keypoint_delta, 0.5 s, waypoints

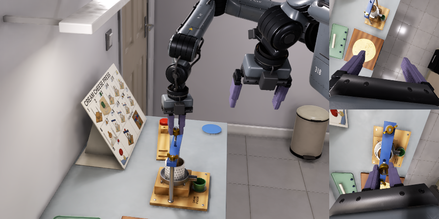R 55 666 1218, 0 100 0, 98 0 18, 24. L 222 403 888, -6 94 35, 100 4 5, 94. Base. Camera 907, 1 44 90, 100 -3 0

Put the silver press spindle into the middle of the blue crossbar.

R500526500513500503487500498 B500500500
